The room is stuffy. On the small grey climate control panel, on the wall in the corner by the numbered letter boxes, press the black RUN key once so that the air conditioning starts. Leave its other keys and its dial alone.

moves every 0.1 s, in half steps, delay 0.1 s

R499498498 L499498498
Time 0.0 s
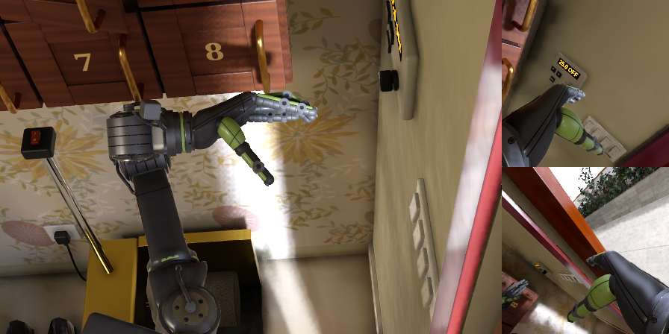C556 R516745298480527594597497522096t515488623i521606624m504606625r487607622l472604602e502799208 L489745412582528451446514417096t515512623i521394624m504394625r487393622l472396602e422801452

Lt507496501i500497499m500499500
Lt537474501i501491496m500491499r500496499
Lt558443487i503475486m500478495r499487495l497496497
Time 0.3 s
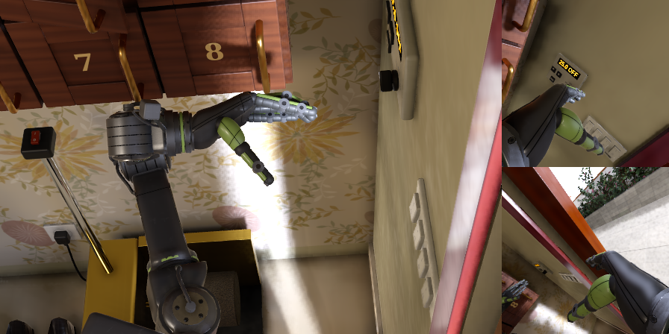C556 R516745298480527594597497522096t515488623i521606624m504606625r487607622l472604602e502799208 L489745412582528451446514417096t516511623i521394624m504394625r487393622l472396602e422801452

Lt550418467i505470479m500461483r497472485l494491493
Lt511412453i505470475m500464479r496469480l490484486
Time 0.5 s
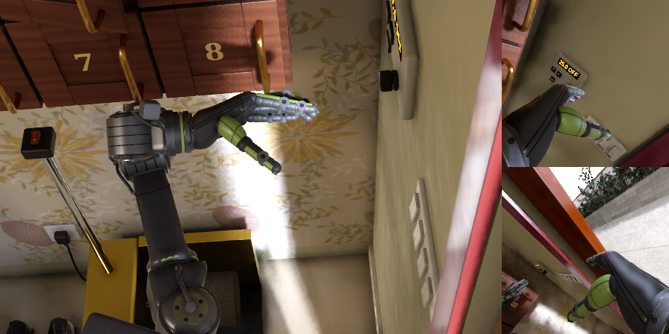C556 R516745298480527594597497522096t515488623i521606624m504606625r487607622l472604602e502799208 L488745412582528451446514417089t552489624i522385620m504384624r487388620l471395602e422801452

Lt486438463i503484485r496479484l491484485
Lt480468481i501495495m501491491l494492492
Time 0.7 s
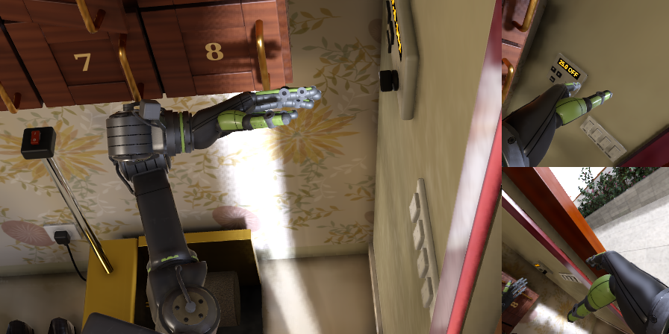C556 R516745298480527594597497522096t515488623i521606624m504606625r487607622l472604602e502799208 L489745412582528451446514417055t579431595i525365606m504356611r485366608l467389598e422801452

Lt487490495i501498498m501500499r499498498
R501500497 Lt493502506i501508508m500530520r500511509l499501500
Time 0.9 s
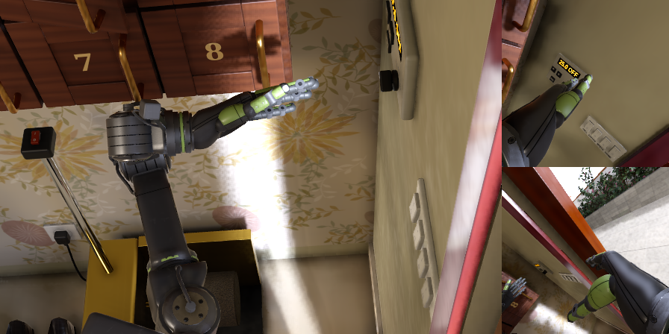C556 R516745298480527594597497522096t515488623i521606624m504606625r487607622l472604602e502799208 L489745412582528451446514417033t563401577i526359600m504348604r483358601l462381590e422801452

Lt491511513i502519515m500585516r503558521l502525513
Lt485517516i502528519m501606475r507598494l511566504
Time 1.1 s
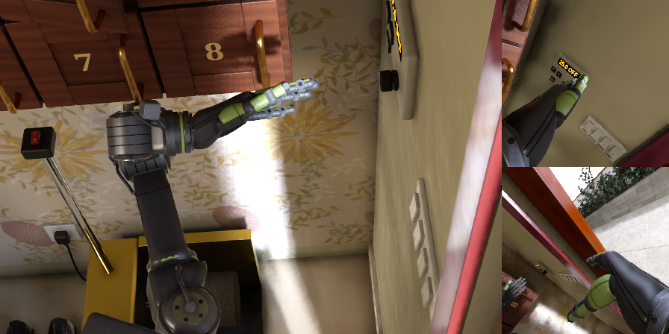C556 R516745298480527594597497522096t515488623i521606624m504606625r487607622l472604602e502799208 L489745412582528451446514417027t558399578i527360602m505355609r483360603l461383592e422801452

Lt478519514m501577444r507588452l517577471
Lt482511505r505545439l512551450
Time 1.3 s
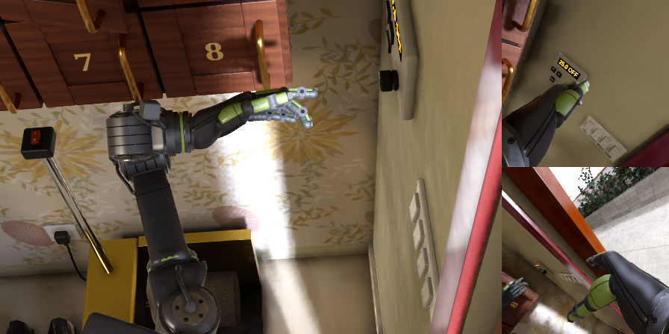C556 R516745298480527594597497522096t515488623i521606624m504606625r487607622l472604602e502799208 L489745412582528451446514417000t550409589i528377615m504431619r485417620l466412606e422801452

Lt489504500i500505502l507515460
Lt497502500m500500493r500499488l502499484
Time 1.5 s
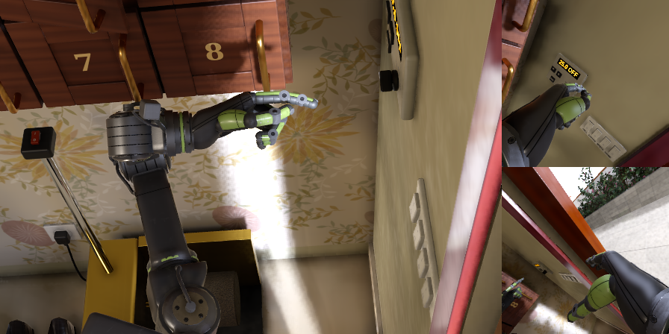C556 R516745298480527594597496522096t515488623i521606624m504606625r487607622l472604602e502799208 L489745412582528451446514417000t536419595i529387620m505460573r490464572l476464572e422801452

Lt500503500m500499495r500500497l501499495
L502506506503496501500
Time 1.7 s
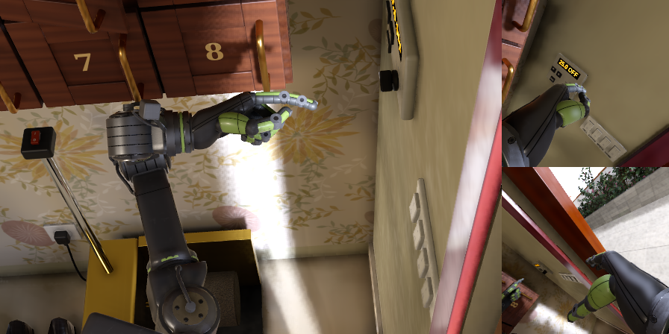C556 R516745298480527594597496522096t515488623i521606624m504606625r487607622l472604602e502799208 L489745412582528451446514417000t532419594i529389621m505460568r490462560l478463557e422801452

L506516517507488502500r500500499
L511526530511480502500m500500499
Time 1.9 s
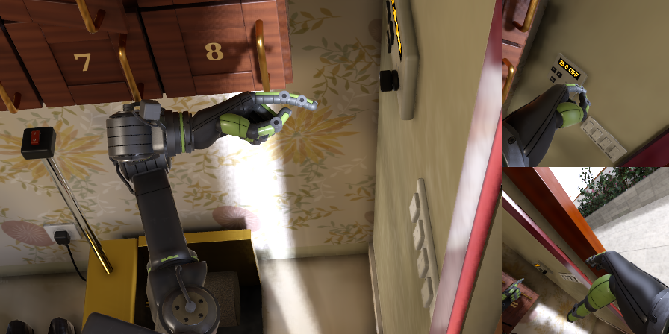C556 R516745298480527594597496522096t515488623i521606624m504606625r487607622l472604602e502799208 L489746413583529452447514417000t533422594i529390621m505460565r490463559l478463555e422801452

L514534539517472505500e515520507
L518538544521470505500e477518496
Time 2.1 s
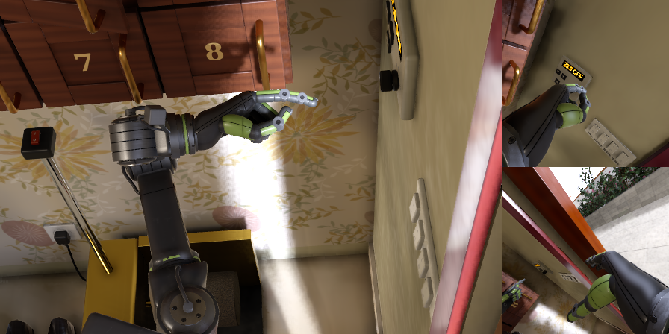C556 R516745298480527594597496522096t515488623i521606624m504606625r487607622l472604602e502799208 L490749416586531459453518414000t533422594i529390621m505459564r490463559l478463555e425803453

L518538544521470505500e442520487
L518538544521470505500
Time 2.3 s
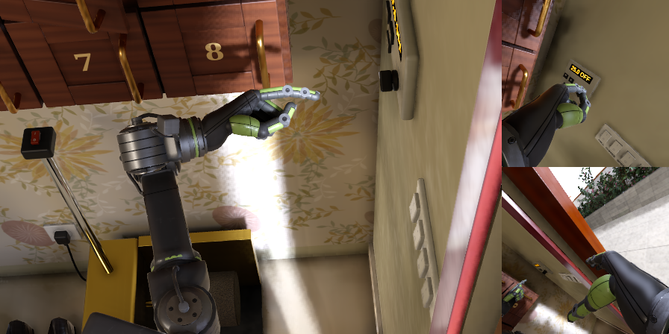C556 R517745298480527594597497522096t515488623i521606624m504606625r487607622l472604602e502799208 L492753422589535471462524411000t533422594i529390621m505460564r490463559l478463554e424805453

L522538543524470506500
L529538545524472506500
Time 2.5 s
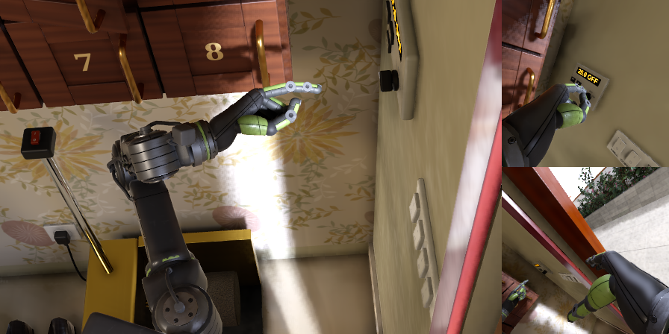C556 R516745298480527594597497522096t515488623i521606624m504606625r487607622l472604602e502799208 L494757427591538484471530409000t533422594i529390621m505460564r490463559l478463554e417807451

L533540545524474508500
L534540547527476509500
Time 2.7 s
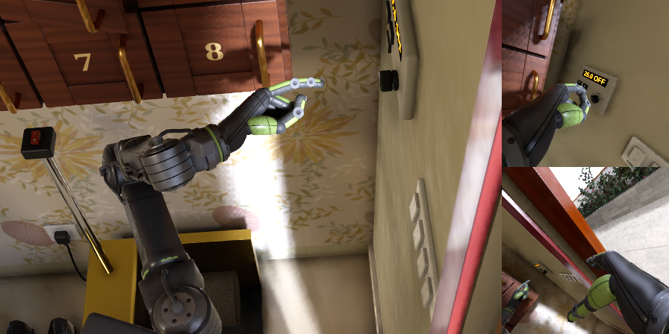C556 R516745298480527594597496522096t515488623i521606624m504606625r487607622l472604602e502799208 L497761432591541497480538410000t533422594i529390621m505460564r490463559l478463554e414808449

L537540548527478509500
L539540554528478511500
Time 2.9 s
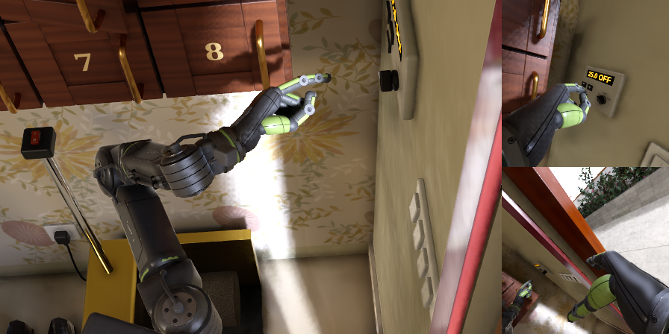C556 R516745298480527594597497522096t515488623i521606624m504606625r487607622l472604602e502799208 L501766438589544509486546412000t533422594i529390621m505460564r490463559l478463554e411808448

L539540560530480512500
L538542565531484514500
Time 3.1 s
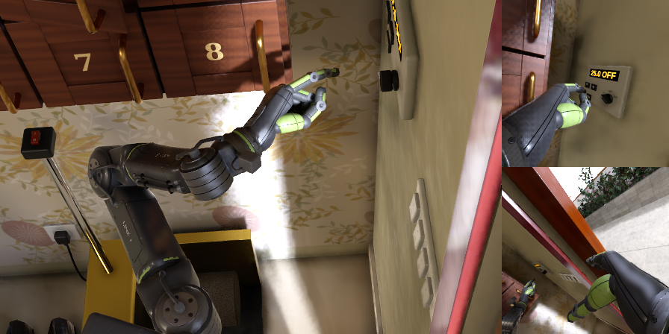C556 R516745298480527594597496522096t515488623i521606624m504606625r487607622l472604602e502799208 L505771444586546520491554416000t533422594i529390621m505460564r490463559l478463554e409808447

L537544572531488514500
L532540571527490516500
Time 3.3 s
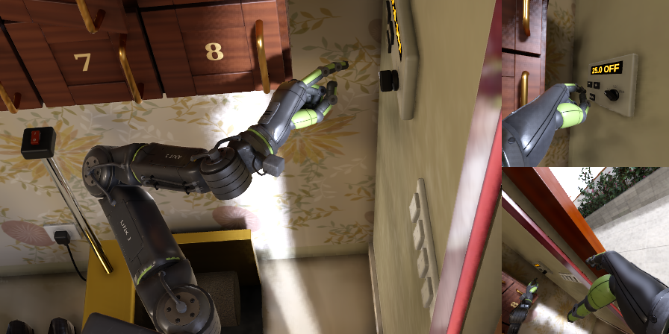C556 R516745298480527594597497522096t515488623i521606624m504606625r487607622l472604602e502799208 L509775452583547531493563423000t533422594i529390621m505460564r490463559l478463554e407807446

L524532561522492513500
L516522543516496509500
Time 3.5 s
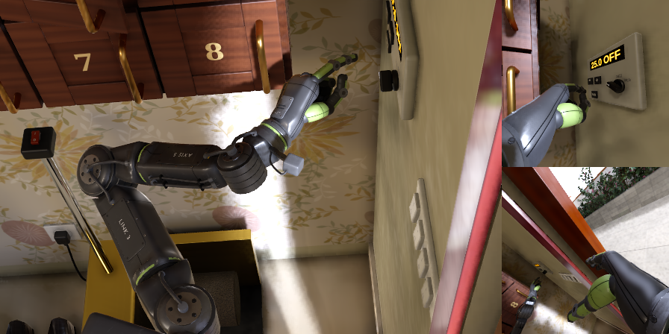C556 R516745298480527594597497522096t515488623i521606624m504606625r487607622l472604602e502799208 L513780460579549538491570429000t533422594i529390621m505460564r490463559l478463554e405806445

L507512525510498505500
L502502512
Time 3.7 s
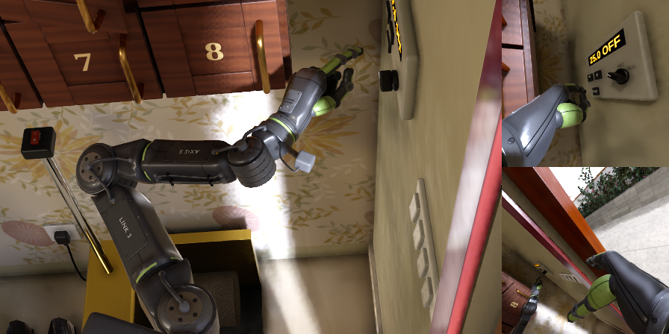C556 R516745298480527594597497522096t515488623i521606624m504606625r487607622l472604602e502799208 L515783465576549543490574433000t533422594i529390621m505460564r490463559l478463554e405805445

hold
hold
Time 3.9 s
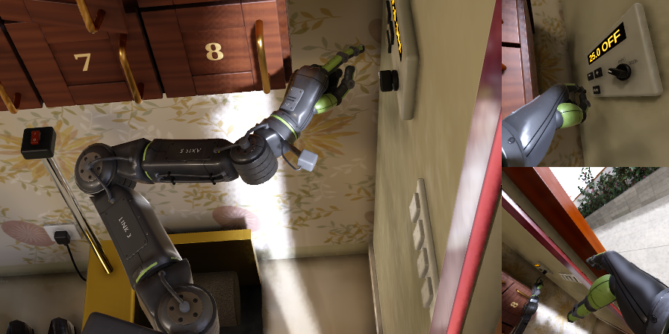C556 R516745298480527594597497522096t515488623i521606624m504606625r487607622l472604602e502799208 L515784467576549544489575435000t533422594i529390621m505460564r490463559l478463554e405805445

hold
L501498497
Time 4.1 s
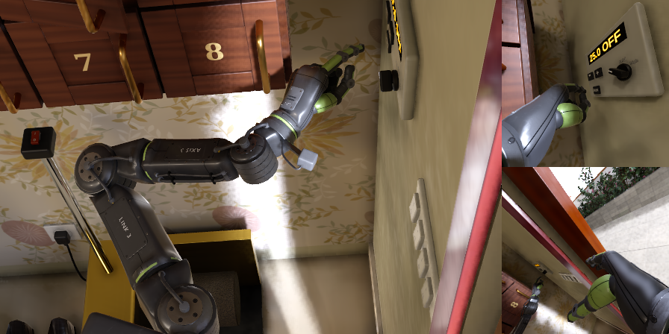C556 R516745298480527594597497522096t515488623i521606624m504606625r487607622l472604602e502799208 L515783467576549544490575435000t533422594i529390621m505460564r490463559l478463554e405805445

L506498498
L520500501
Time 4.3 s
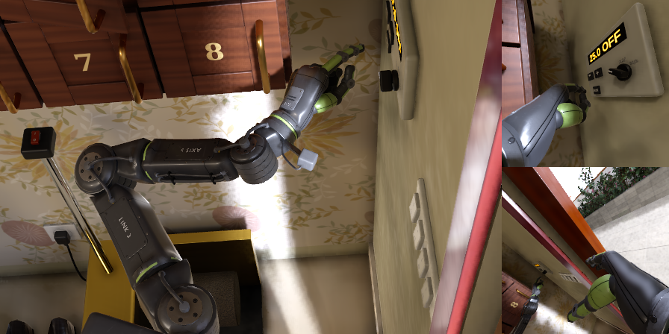C556 R516745298480527594597497522096t515488623i521606624m504606625r487607622l472604602e502799208 L515783467576548544490575435000t533422594i529390621m505460564r490463559l478463554e405805445

L533500503
L537500502
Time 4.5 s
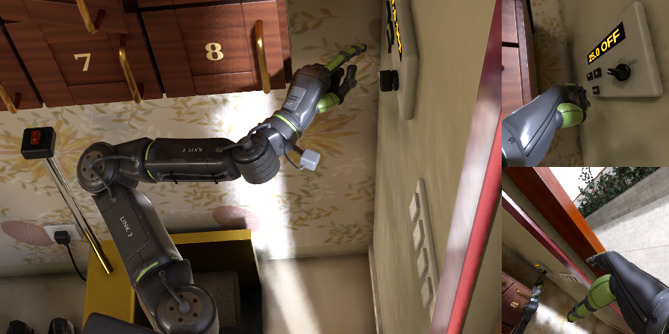C556 R516745298480527594597496522096t515488623i521606624m504606625r487607622l472604602e502799208 L517783467576548544490575435000t533422594i529390621m505460564r490463559l478463554e407805446

L530498502
L522498501
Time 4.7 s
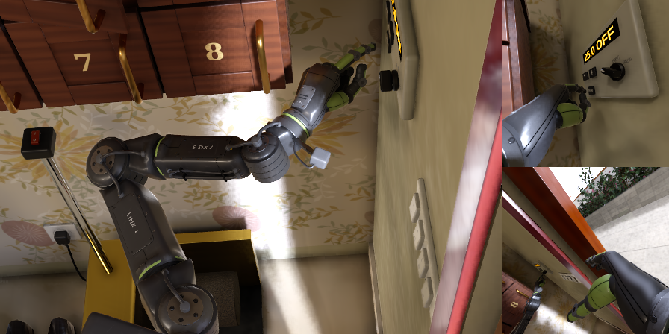C556 R516745298480527594597497522096t515488623i521606624m504606625r487607622l472604602e502799208 L521784468576549544489575435000t533422594i529390621m505460564r490463559l478463554e411805448

L516496498
L514496497
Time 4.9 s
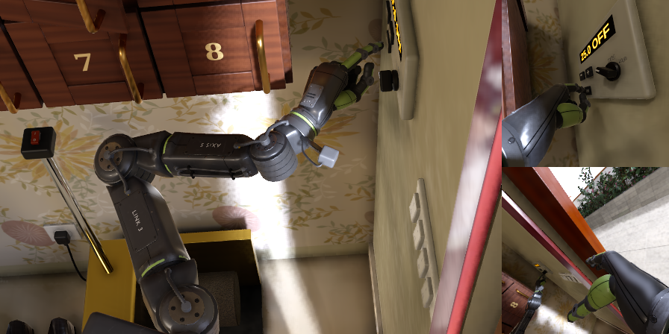C556 R517745298480527594597497522096t515488623i521606624m504606625r487607622l472604602e502799208 L523784468576549544490575435000t533422594i529390621m505460564r490463559l478463554e413805449

L512498498
L512498498
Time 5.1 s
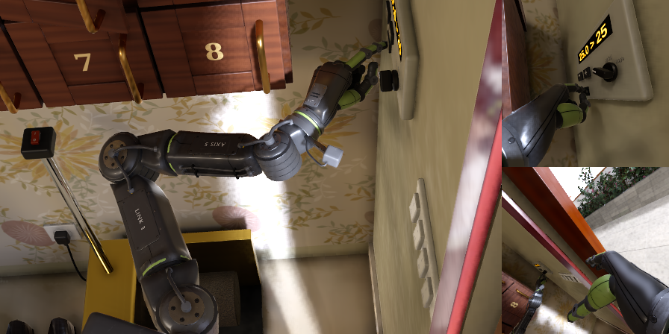C556 R516745298480527594597497522096t515488623i521606624m504606625r487607622l472604602e502799208 L525784468576548544490575435000t533422594i528390621m505460564r490463559l478463554e415805450

L515500499
hold
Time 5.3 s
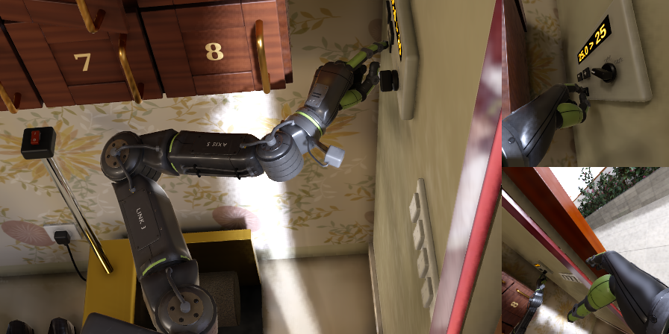C556 R516745298480527594597496522096t515488623i521606624m504606625r487607622l472604602e502799208 L525783468576548544491575435000t533422594i527391622m505460564r490463559l478463554e416805450

Li503499500
Li504498499
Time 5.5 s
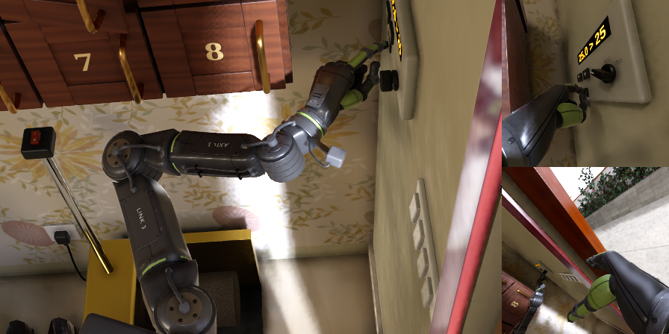C556 R515745297480527594597496522096t515488623i521606624m504606625r487607622l472604602e502799208 L525783468576547545491575435000t533422594i526391622m505460564r490463559l478463554e417805451

hold
Li505498499
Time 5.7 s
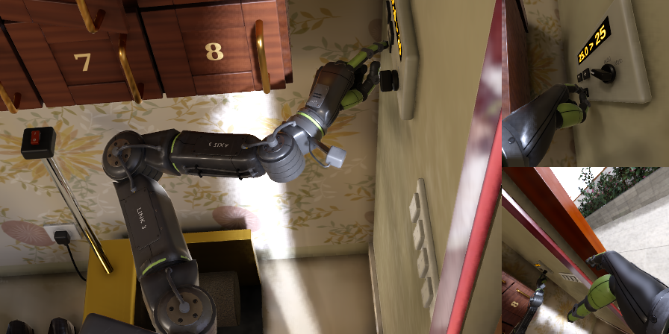C556 R516745297480527594597496522096t515488623i521606624m504606625r487607622l472604602e502799208 L525783468576547545492575435000t533422594i526391622m505460564r490463559l478463554e417805451

hold
Li506498499
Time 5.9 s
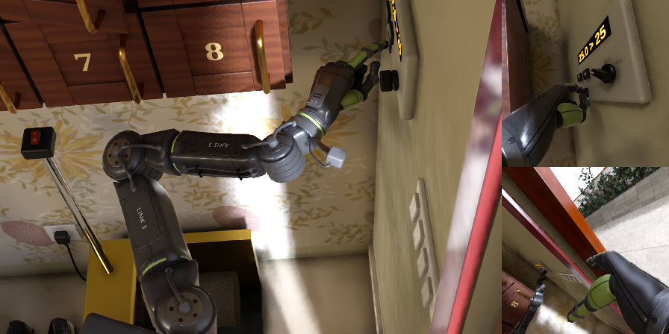C556 R516745297480527594597496522096t515488623i521606624m504606625r487607622l472604602e502799208 L525783468576547545492575435000t533422594i526391622m505460564r490463559l478463554e417805451

L510502498
L495502498i506497499
